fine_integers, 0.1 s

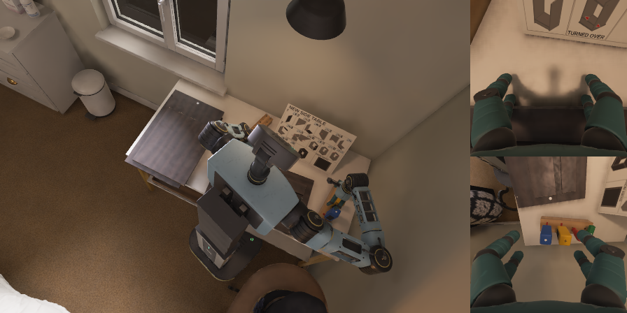R 390 -270 1105, 0 0 -100, 96 30 0, 85, tips 19 -50 131, 19 50 131, -19 50 131, -19 -51 131. L 460 122 762, 43 20 -88, 42 -91 0, 109, tips 19 63 131, 19 -63 131, -19 -63 131, -19 63 131. Base. Camera -310 -150 2448, 33 23 -91, 71 -70 8
38997,-27035,110465,-18640,-25280,-52,8452,1889,-5048,13062,1857,5024,13125,-1857,5024,13114,-1857,-5059,13110,45989,12212,76158,-28846,-6328,-7177,10934,1877,6267,13107,1857,-6287,13125,-1857,-6337,13088,-1857,6298,13095,0,0,0

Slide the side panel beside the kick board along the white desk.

39019,-27029,110454,-18641,-25278,-54,8399,1886,-5028,13064,1857,5045,13134,-1857,4992,13117,-1857,-5076,13112,44340,11441,76083,-28850,-6328,-7176,10964,1877,6286,13101,1857,-6330,13135,-1857,-6293,13114,-1857,6260,13152,-9,-8,-2
